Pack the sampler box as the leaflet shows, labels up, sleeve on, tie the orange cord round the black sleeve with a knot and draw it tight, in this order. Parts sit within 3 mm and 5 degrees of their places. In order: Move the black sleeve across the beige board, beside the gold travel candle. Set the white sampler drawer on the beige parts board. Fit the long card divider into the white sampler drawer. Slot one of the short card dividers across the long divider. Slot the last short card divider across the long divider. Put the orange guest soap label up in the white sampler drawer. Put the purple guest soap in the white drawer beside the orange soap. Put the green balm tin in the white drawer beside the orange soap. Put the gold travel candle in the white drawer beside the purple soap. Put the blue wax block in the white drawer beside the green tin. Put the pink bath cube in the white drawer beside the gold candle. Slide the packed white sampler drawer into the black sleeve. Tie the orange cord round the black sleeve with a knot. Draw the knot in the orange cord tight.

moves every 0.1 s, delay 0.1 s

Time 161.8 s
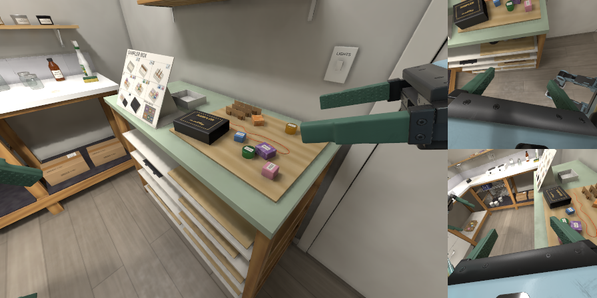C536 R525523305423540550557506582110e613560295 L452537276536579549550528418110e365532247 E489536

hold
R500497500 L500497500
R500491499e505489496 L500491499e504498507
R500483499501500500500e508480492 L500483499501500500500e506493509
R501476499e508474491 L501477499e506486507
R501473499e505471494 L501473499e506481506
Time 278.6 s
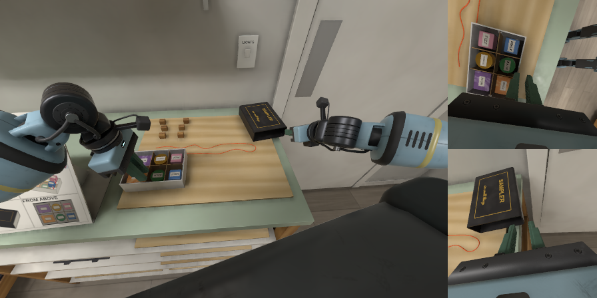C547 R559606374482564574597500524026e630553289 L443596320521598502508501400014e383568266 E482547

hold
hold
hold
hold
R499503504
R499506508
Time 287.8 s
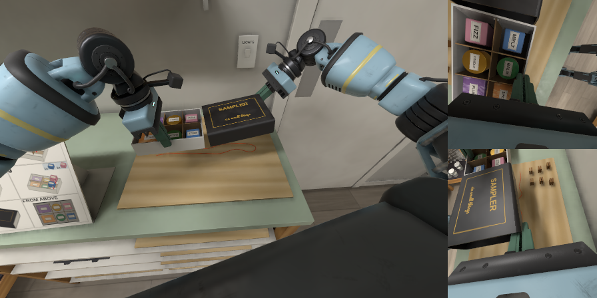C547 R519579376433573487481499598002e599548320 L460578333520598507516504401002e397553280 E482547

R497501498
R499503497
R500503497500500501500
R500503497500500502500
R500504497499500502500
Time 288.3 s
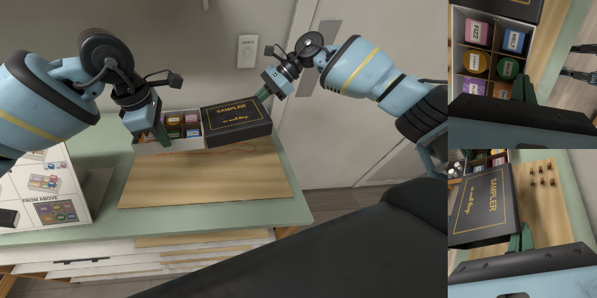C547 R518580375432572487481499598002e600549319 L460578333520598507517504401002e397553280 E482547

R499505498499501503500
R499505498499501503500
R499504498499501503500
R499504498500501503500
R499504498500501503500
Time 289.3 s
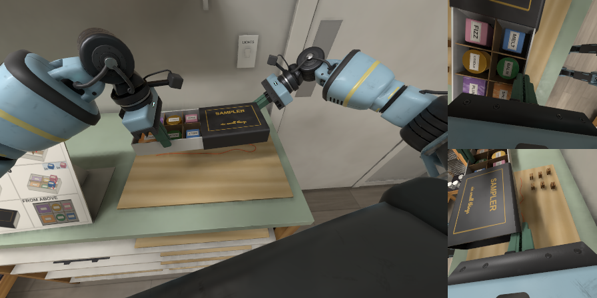C547 R517584373425565489484499599002e603553317 L460578333520598507516504401002e397553280 E482547

R496501499500500501500
R497500499
hold
hold
hold
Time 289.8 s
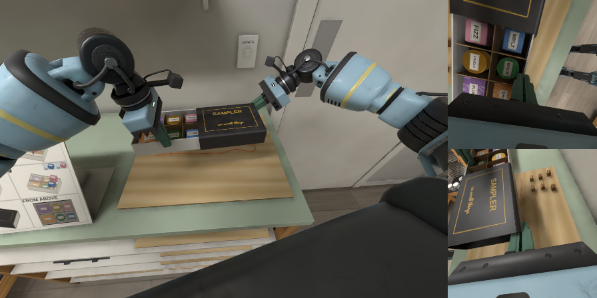C547 R515585373424564489484499599002e602554317 L460578333520598507516504401002e397553280 E482547

R498500499
R494500499
R490500498
R487499498
R486499498
R486499497
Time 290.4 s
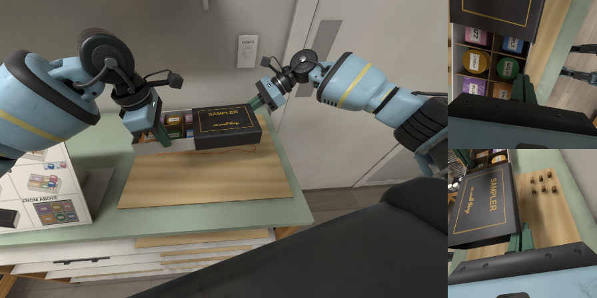C547 R510584372424564489484499599002e600554319 L460578333520598507516504401002e397553280 E482547

R486500497
R486500498500501500500
R486500498e493496504
R487499498
R490499498
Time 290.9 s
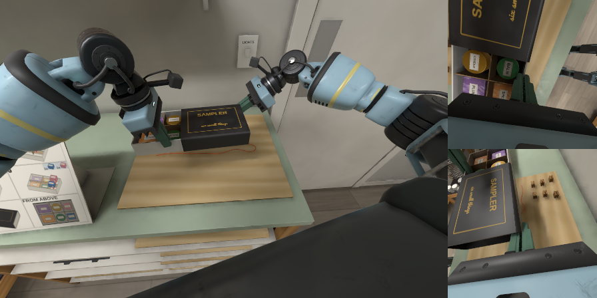C547 R502585371424564489485499599002e596553321 L460578333520598507516504401002e397553280 E482547

R492500498
hold
hold
hold
hold
hold
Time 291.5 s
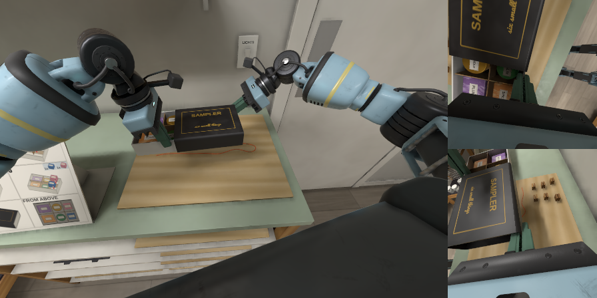C547 R500585371424564489485499599002e595553321 L460578333520598507516504401002e397553280 E482547

hold
hold
R501500500500500500512
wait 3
R502500500
R507500501
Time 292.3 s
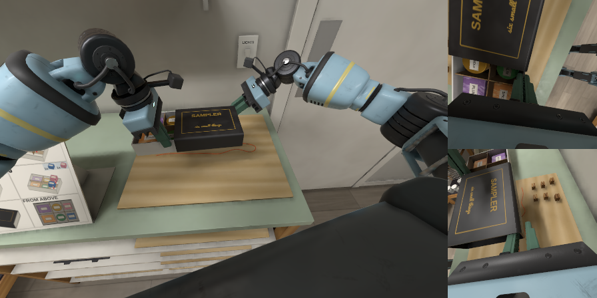C547 R500585371424564489485499599014e595553321 L460578333520598507516504401002e397553280 E482547

R515499502
R522499503
R523500503
R518500503
R510500502
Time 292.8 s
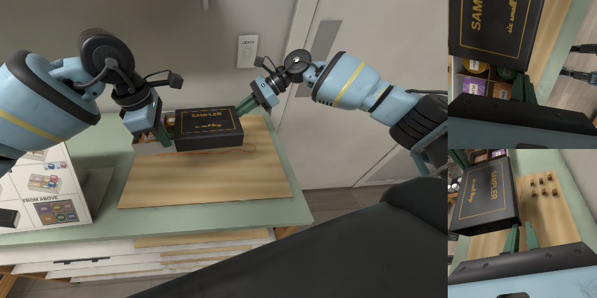C547 R509584372424564490485499599014e600553319 L460578333520598507516504401002e397553280 E482547

hold
hold
R500500499
hold
R502499502499501500500 L502499500
R505497507499502499500 L506500499
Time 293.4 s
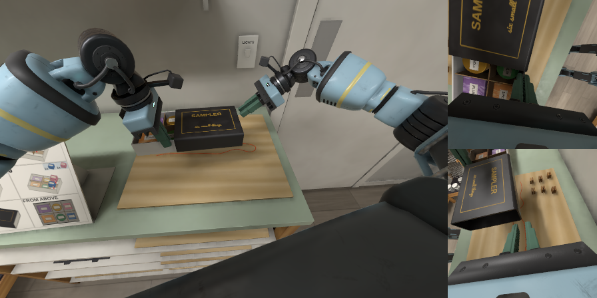C547 R511584373424564489485499599014e601553318 L460578333520598507516504401002e397553280 E482547

R511494512499505498500 L511501498
R518491516498510497500 L517502496501501499500
R527490517496516496500 L523504494
R535491514495522494500 L528506493501502500500
R541494505494527492500 L530506494
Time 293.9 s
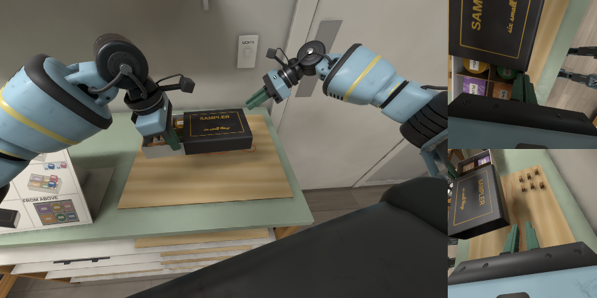C547 R521581380427568501505504600014e606549315 L468581331520598507516503401002e402554283 E482547

R544498494493531491500 L530506493501502499500
R544502483492533491500 L530506493
R542506474492533491500 L530506493501501499500
R540509469492532491486 L530506493501501500500
R538510466493530492500 L530506493501502500500
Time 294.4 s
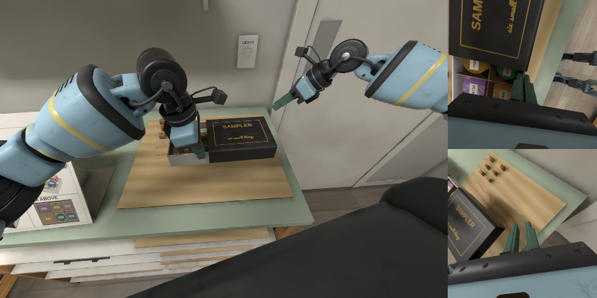C547 R544581373449581529561511579013e625544298 L485585327521598506513503401002e413556287 E482547

R537510465493528492500 L530506493501502499500
R537511463492528492500 L530506493
R536512462492527492500 L529506493501501499500
R534512462493527493500 L529507494501502499500
R528514465494524493500 L527509494
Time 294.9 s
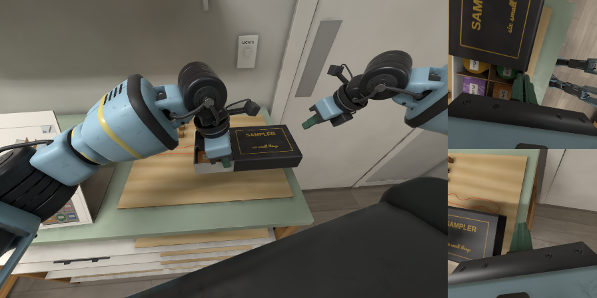C547 R564587353479590537593506536000e635544282 L501589323521598504510502401002e424558289 E482547

R518518470494519494500 L522512495501501500500
R507521477495515496500 L516517497
R498522485497510497500 L509523498501501499500
R492520492 L504524499
R490515496499501499500 L501523500
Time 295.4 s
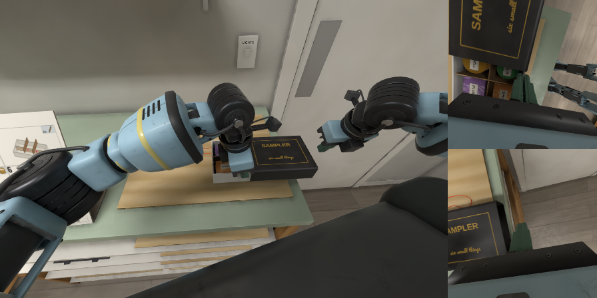C547 R569597340498594534600500507000e635545280 L510600321521598504508502400002e430563289 E482547

R493509498 L500518500
L500512500
L500506500
hold
hold
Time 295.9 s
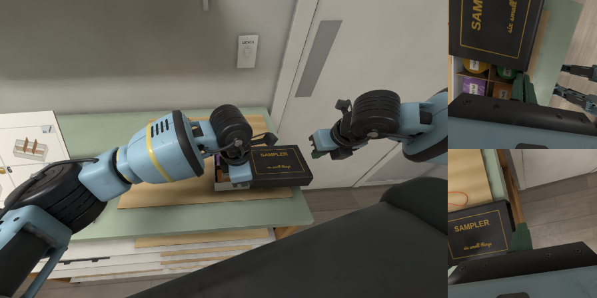C547 R567601340498594534600500507000e635546282 L511608321522598504508502400002e430567288 E482547

hold
L500499500
L500501500
L500503500
L500503500
L500503500
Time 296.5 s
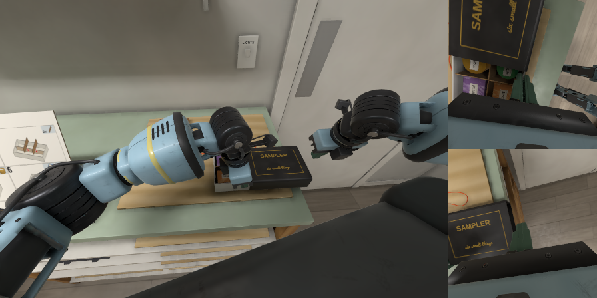C547 R567600340498594534600500507000e635546282 L511609321522598504508502400002e430567288 E482547

L500504500
L500498500
L500498500
hold
hold
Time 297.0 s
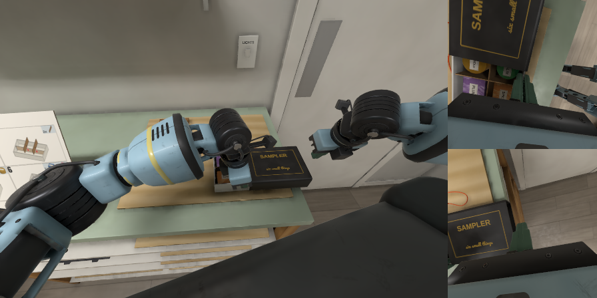C547 R567601340498594534600500507000e635546282 L511609321522598504508502400002e429567288 E482547

hold
hold
L500500500500500500510
hold
hold
hold
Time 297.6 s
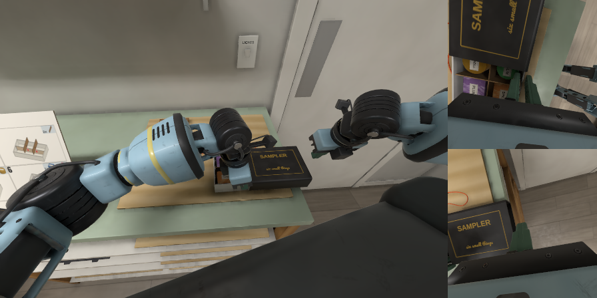C547 R567600340498594534600500507000e635546282 L511609321522598504508502400012e429567288 E482547

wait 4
L500501500
hold
hold
hold
R496504500 L501493500
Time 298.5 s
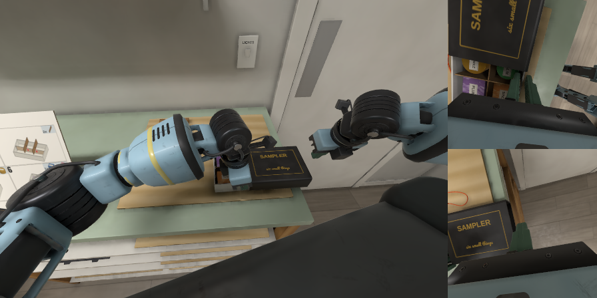C547 R567600340498594534600500507000e635546282 L511609321522598504508502400012e429568288 E482547

R492509499 L500486500
R492514499 L494480503500500501500
R493518499 L485479507500500502488
R496515500 L473484514499500503500
R499511500 L461490521498500504500
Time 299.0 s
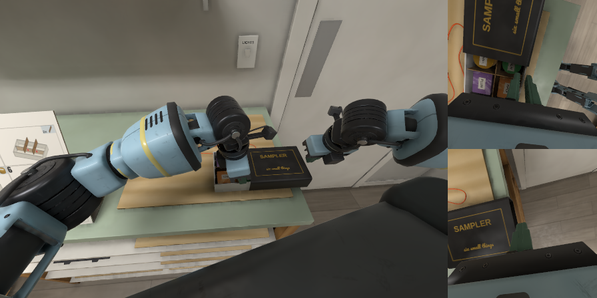C547 R564607339498594534600500507000e633547286 L506601323520598504508502400002e426562289 E482547

R500505500 L454494524498501505500
R500502500 L454497524499501505500
L461507518499500504500
L470518512
L485526506500500501500
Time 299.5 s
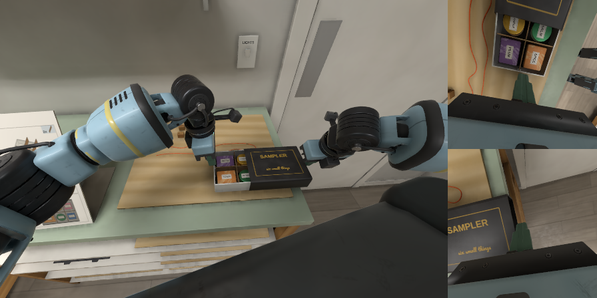C547 R564609339498594534600500507000e633548286 L484601334513599501507500400000e416560287 E482547

L497526502
L509519500
L515509501
L517503501
L517501501
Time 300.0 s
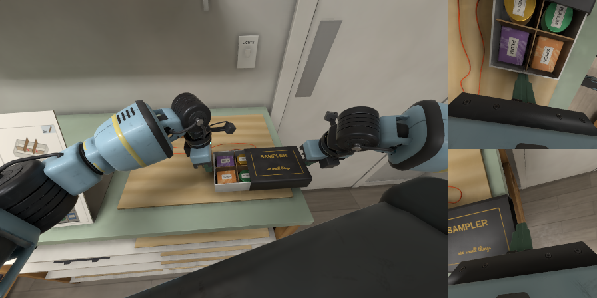C547 R564609339498594534600500507000e633548286 L485611336512599501507500400000e420564288 E482547

L517500501
L518500501
L517500501
L517500501
L517500502
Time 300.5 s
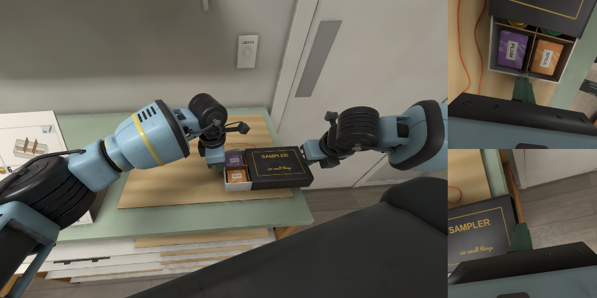C547 R564609339498594534600500507000e633548286 L495611336512599501507500400000e428563289 E482547

L517499501
L517499501
L516500501
L516500501
L516500501
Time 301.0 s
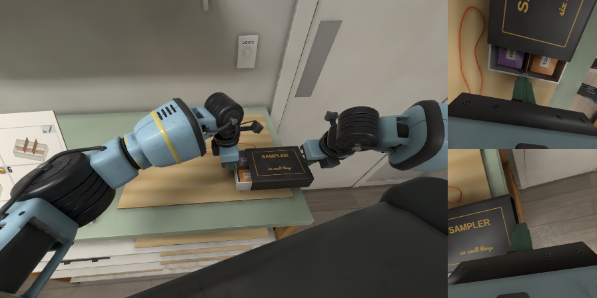C547 R564609339498594534600500507000e633548286 L504611337512599501507500400000e437562290 E482547

L514500501
L509500501
L504500501
hold
L501500500
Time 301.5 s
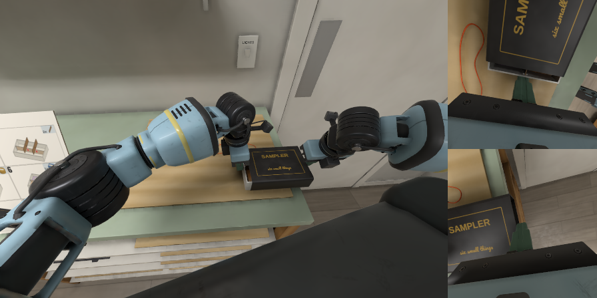C547 R564609339498594534600500507000e633548286 L509611337512599501507500400000e441561290 E482547

hold
hold
hold
Le499491502
Le498486503
L501500500500500500500
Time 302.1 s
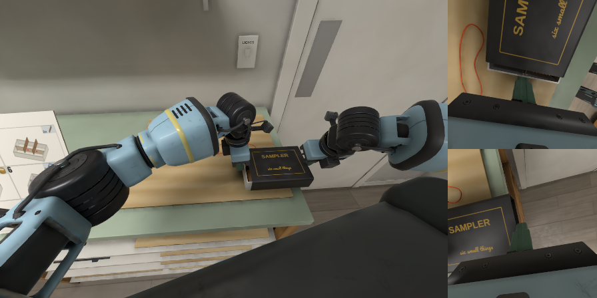C547 R564609339498594534600500507000e633548286 L509611337512599501507500400000e441558291 E482547

L503501500
L505500500
L506500500
L507500500
L507500500
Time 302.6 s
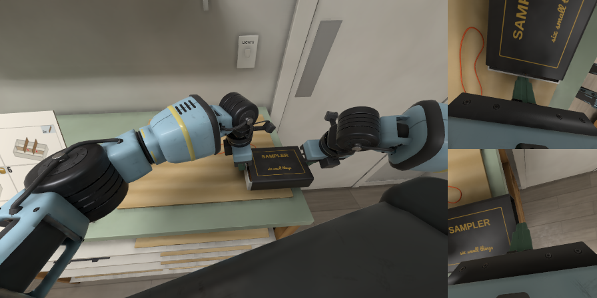C547 R564609339498594534600500507000e633548286 L511611337512599501507500400000e443558291 E482547

L506500500
L506500500
L506500500
L506500500
R500500500500500500500 L500500500500500500500
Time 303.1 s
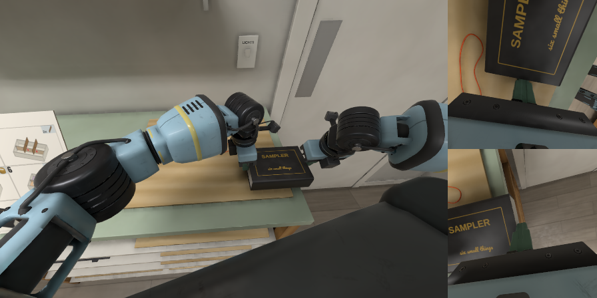C547 R564609339499594534600499507000e633548286 L513611338511599501507500400000e446557291 E482547

hold
hold
hold
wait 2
R503496500 L496495500
R506490500 L492489499
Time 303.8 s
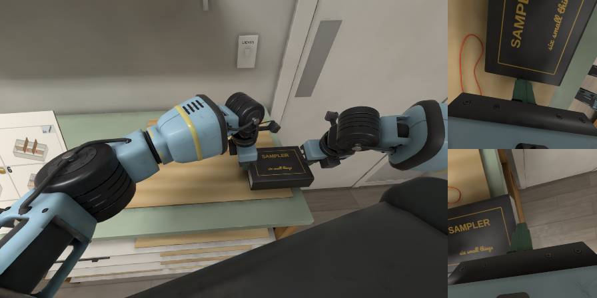C547 R565609339498594534600499507000e633547285 L513610337511599501507500400000e445557291 E482547

R506478501500499500500 L486478498500499499500
R501468502500497500500 L481470496501496499514
R485467504500491500500 L471472491501490499500
R468473505500486500514 L462478486501485499500
R455484507499483499500 L454484484502480498500
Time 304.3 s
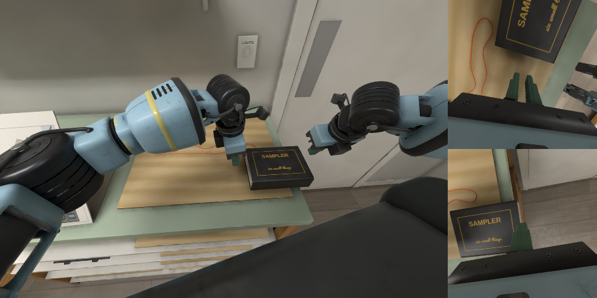C547 R559594341494594533598499519005e631545288 L500597334513599505521502402014e428552291 E482547

R448492508499482499500 L450487482502478497500
R446499507500482500500e468500540 L450490481502478497500
R445502507500481500500e466500538 L450489480502477498500
R446503507500481500500e463501536 L450489480502477498500
R446504507499481500500 L450490481502478498500
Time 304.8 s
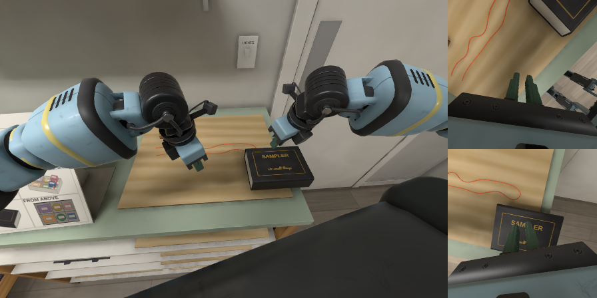C547 R531593345484595528586499552014e614546310 L473590323513598516559505419014e398552281 E482547

R445502507500482500500 L449489482502478498500
R446502507500482500500 L449488481502477498500
R446504506500481501500 L449489480502477497500
R447504506500481501500e458501519 L450489481502478497500
R446503507500482500500 L450489481502478498500
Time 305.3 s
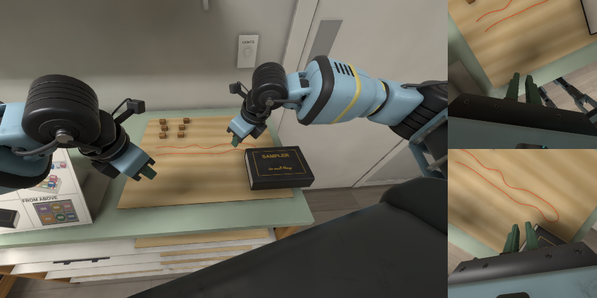C547 R501595349475595520562500578014e590548324 L445584313510596526587504451014e375551262 E482547

R446502507500482500500 L450489481502478498500
R446504506500481500500 L449490481502477498500
R446503507500481500500 L449488481502477498500
R446503507500481500500 L450488481502478498500
R447504506500482501500 L453490482502480498500
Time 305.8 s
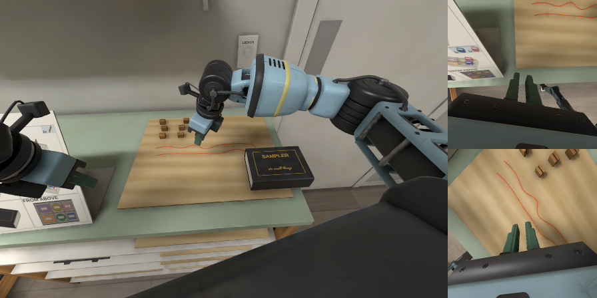C547 R471597353471595509531500595014e562549330 L418578302501595533600501492014e361548237 E482547

R449506506500484501500 L464492486501484498500
R450511507501486500500 L475494491501489499500
R454519507501489500500 L488497496500494500500
R459525506500492500500
R469522505500495501500 L500500500500500500500
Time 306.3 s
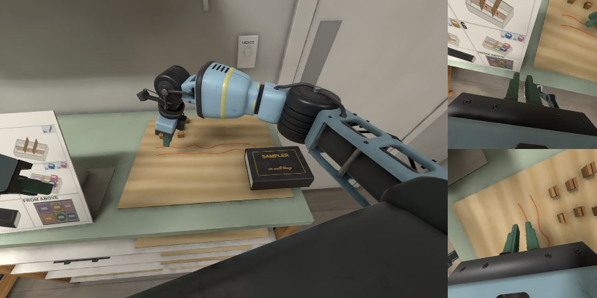C547 R445605356469595501507501600014e533553325 L406575298497594534600499510014e357547226 E482547

R480515504501497501500
R491508503
hold
hold
hold
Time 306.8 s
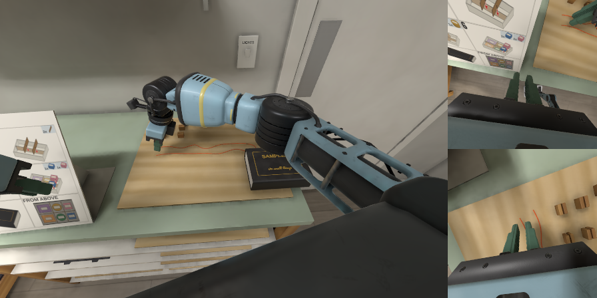C547 R440609357469595501504500600014e526555323 L406575298497594534600499510014e357547226 E482547

hold
R499503500500498500500
R498507499500496500500
R497512499500493500500
R497515499500491499500
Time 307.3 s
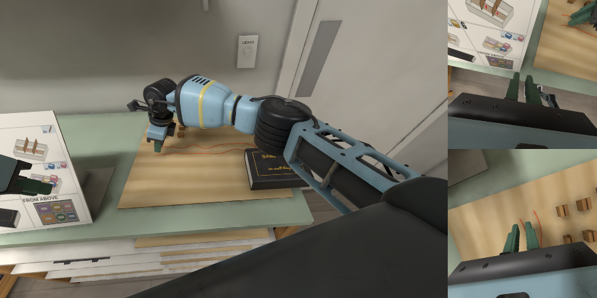C547 R439612357469595499498500600014e525556322 L406575298497594534600499510014e357547226 E482547

R497514499500492499500
R498509499500494500500
R499504499
R500501500500499500500
hold
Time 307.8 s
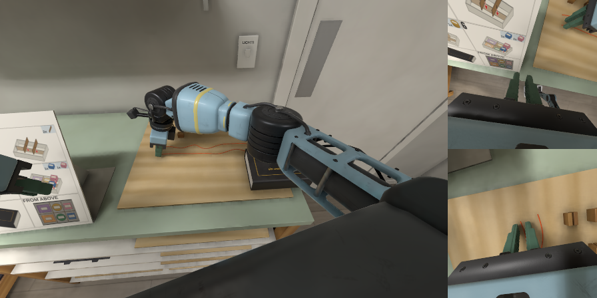C547 R438616356469595496488500599014e521558320 L406575298497594534600499510014e357547226 E482547

hold
R500501500
R500502500
R499504500
R499505500
R499505500
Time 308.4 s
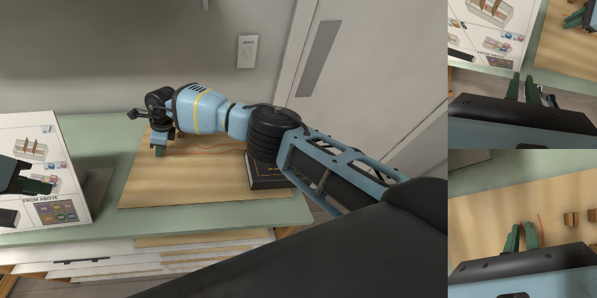C547 R438617356469595496488500599014e521559319 L406575298497594534600499510014e357547226 E482547

R499505500
R499506500
R500500500
hold
hold
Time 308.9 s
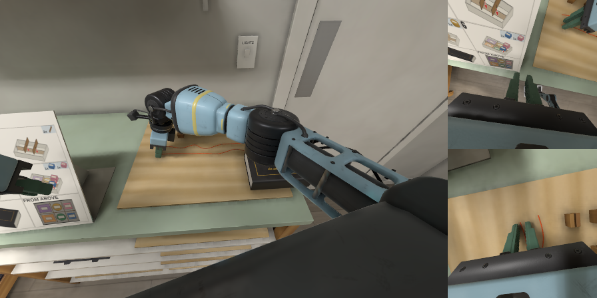C547 R438618356470595496488500599014e520559319 L406575298497594534600499510014e357547226 E482547

hold
hold
hold
R500500500500500500486
R500501500
hold
